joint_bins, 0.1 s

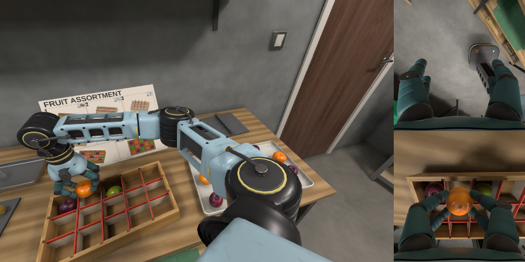R joints 79 36 -75 82 -101 97 -9, 542 -181 103, 0 -1 -100, -59 -80 1, 34, tips 19 -25 131, 19 25 131, -19 25 130, -19 -25 130. L joints 28 120 -6 119 -55 98 -68, 321 385 296, 0 0 -100, 0 -100 0, 112, tips 19 66 131, 19 -66 131, -19 -66 131, -19 66 131. Torso joints 643. Base. Head -62 38. Camera 93 -76 556, 37 -70 -61, -89 -46 0

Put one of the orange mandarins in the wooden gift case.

124 128 127 127 127 124 127 44 128 128 128 128 128 128 128 128 128 128 128 128 128 128 128 128 128 128 128 255 128 128 128 128 128 128 128 128 128 128 128 128 128 128 128 128 128 128
